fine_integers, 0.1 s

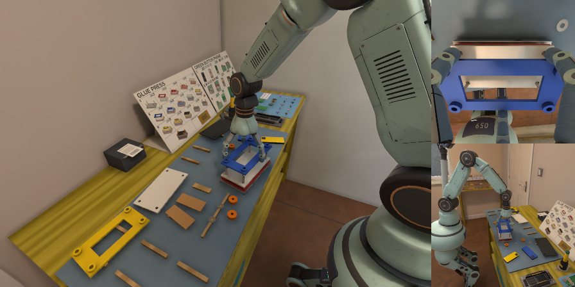R 390 -170 110, 0 0 -100, -63 -78 0, 129, tips 0 -72 148, 61 35 148, -66 37 147. Base. Camera 160 396 575, 43 -70 -58, -87 -49 -5
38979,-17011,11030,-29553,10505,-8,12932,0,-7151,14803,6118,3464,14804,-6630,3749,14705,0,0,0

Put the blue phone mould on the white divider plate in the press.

38978,-17012,10530,-29559,10500,-9,11460,0,-6785,14882,5516,3458,14904,-5572,3249,14989,-6,1,-1
